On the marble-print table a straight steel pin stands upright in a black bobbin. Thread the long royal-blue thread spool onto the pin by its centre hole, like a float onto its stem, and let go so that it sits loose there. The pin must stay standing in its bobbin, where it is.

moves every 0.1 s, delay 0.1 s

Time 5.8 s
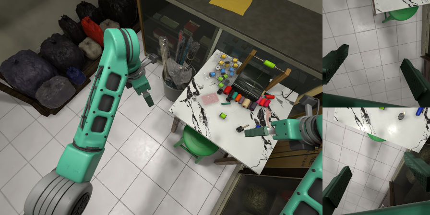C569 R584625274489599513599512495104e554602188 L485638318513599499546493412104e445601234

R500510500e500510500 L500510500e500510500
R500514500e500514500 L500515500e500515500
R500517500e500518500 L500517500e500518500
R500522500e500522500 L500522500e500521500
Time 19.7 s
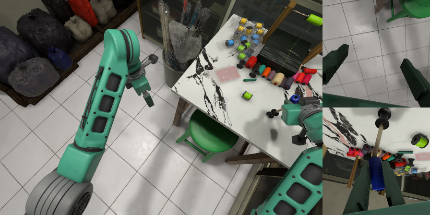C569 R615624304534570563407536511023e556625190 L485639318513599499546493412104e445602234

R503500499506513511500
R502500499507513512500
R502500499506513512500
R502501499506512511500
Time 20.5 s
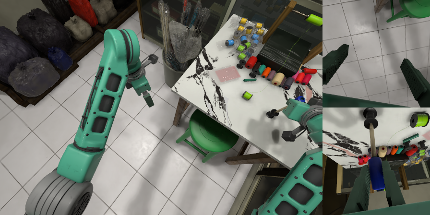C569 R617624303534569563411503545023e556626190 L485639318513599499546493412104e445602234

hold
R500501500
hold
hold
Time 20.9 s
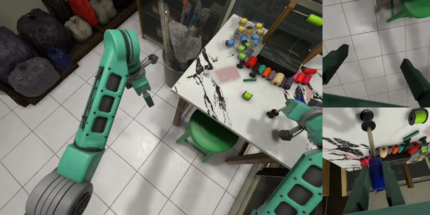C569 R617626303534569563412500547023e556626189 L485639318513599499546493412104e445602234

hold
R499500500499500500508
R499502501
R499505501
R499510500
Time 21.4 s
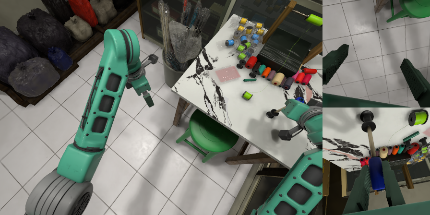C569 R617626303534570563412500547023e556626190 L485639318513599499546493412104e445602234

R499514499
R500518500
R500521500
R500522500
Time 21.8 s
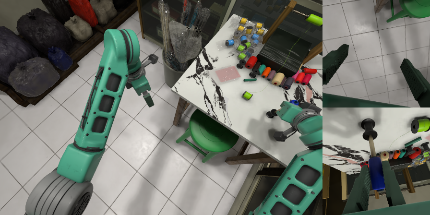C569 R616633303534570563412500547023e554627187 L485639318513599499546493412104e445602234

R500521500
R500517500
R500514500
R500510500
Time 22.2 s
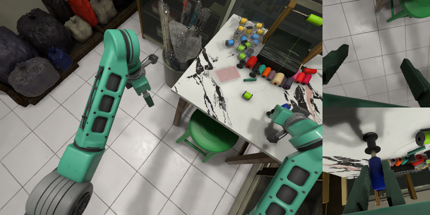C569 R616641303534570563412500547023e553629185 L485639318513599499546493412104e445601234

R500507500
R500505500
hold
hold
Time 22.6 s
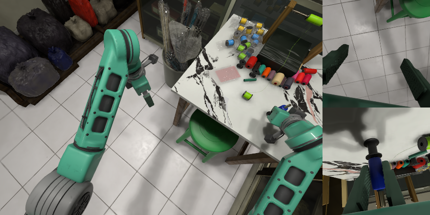C569 R617643303534570563412500547023e553629184 L485639318513599499546493412104e445602234

hold
hold
R500500500500500501525
hold
hold
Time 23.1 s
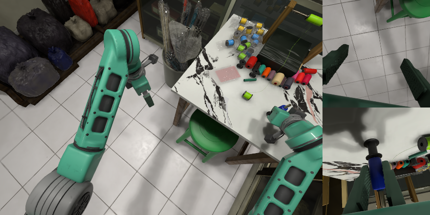C569 R617643303533570563412500547023e553629184 L485639318513599499546493412104e445602234

hold
hold
hold
hold
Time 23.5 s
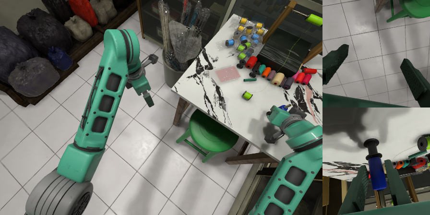C569 R617643303533570563412500547040e553629185 L485639318513599499546493412104e445602234

hold
hold
hold
R498497497
R495490491
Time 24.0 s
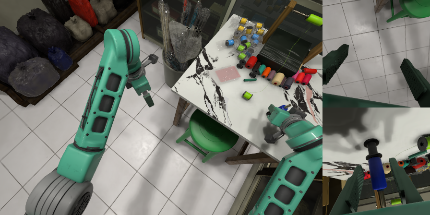C569 R616643303533570563412500547048e553629184 L485639318513599499546493412104e445602234

R491481483
R488473476
R485469472
R484466470
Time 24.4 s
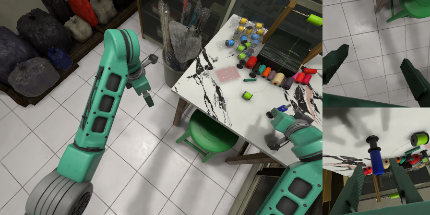C569 R612633294534570563412500547048e550629179 L485639318513599499546493412104e445601234

R485469473
R488475478
R492484486499500500500
R497492493
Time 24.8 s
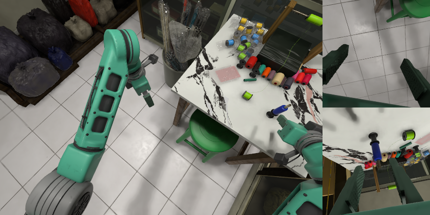C569 R607622285534570563412500547048e547628174 L485639318513599499546493412104e445601234

hold
hold
hold
hold
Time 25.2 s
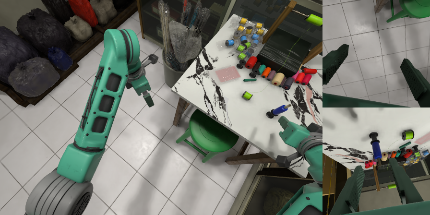C569 R606622284534570562412500547048e547627174 L485639318513599499546493412104e445601234

hold
hold
hold
hold
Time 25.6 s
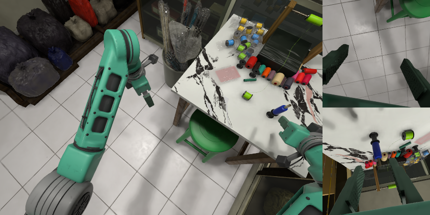C569 R606622284534570562412500547048e548627174 L485639318513599499546493412104e445602234

hold
hold
hold
hold
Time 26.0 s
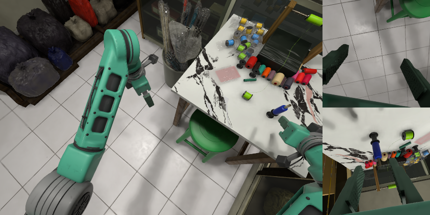C569 R606622284534570562412500547048e548627174 L485639318513599499546493412104e445602234

done
